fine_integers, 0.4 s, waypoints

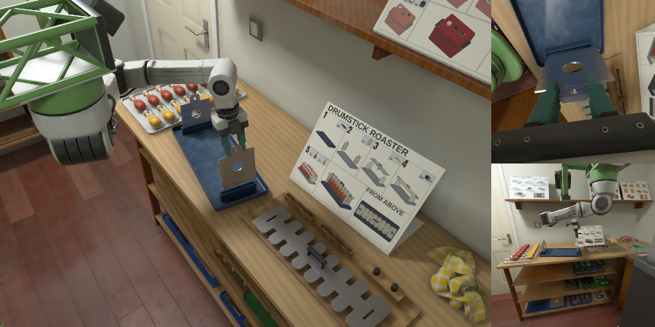R 745 31 1109, 4 -16 -99, 97 -23 8, 40. Base. Camera 191 -699 1905, 46 56 -68, 77 -63 0
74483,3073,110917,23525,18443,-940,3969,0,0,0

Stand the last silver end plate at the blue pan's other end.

74165,2978,110560,23444,18554,-930,3167,-6,5,2
